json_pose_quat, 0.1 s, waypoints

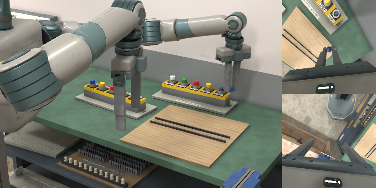R 495 -166 311, 0 0 -100, 0 100 0, 128. L 711 511 144, 0 0 -100, 78 63 0, 22. Base. Camera 807 -1221 820, -24 89 -38, 97 25 0
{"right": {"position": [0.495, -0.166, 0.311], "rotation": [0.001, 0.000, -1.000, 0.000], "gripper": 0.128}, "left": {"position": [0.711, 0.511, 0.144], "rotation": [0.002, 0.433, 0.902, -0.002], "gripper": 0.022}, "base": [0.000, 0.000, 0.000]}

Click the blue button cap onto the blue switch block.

{"left": {"position": [0.696, 0.556, 0.146], "rotation": [0.001, 0.433, 0.902, 0.000], "gripper": 0.000}}
